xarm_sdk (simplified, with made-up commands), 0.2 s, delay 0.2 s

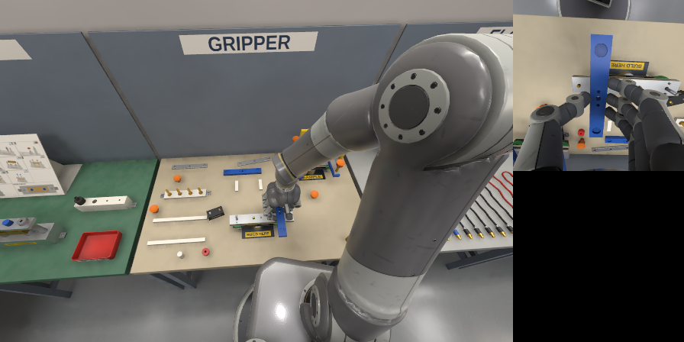R 372 139 1004, 0 0 -100, -22 97 0, 24, tips 0 -25 175, 30 22 178, 0 22 178, -30 22 178. Base. Camera 13 170 1726, 59 10 -80, 17 -99 0
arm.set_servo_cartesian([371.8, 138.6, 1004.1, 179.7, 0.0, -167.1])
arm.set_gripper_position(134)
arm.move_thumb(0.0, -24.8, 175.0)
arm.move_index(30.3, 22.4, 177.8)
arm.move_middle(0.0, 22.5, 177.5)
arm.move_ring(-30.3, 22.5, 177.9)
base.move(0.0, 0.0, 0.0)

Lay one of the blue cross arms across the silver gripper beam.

arm.set_servo_cartesian([372.1, 140.4, 996.1, 178.9, 0.0, -166.6])
arm.set_gripper_position(51)
arm.move_thumb(0.0, -1.4, 165.6)
arm.move_index(30.3, 8.7, 173.1)
arm.move_middle(0.0, 8.7, 172.8)
arm.move_ring(-30.3, 8.8, 173.2)
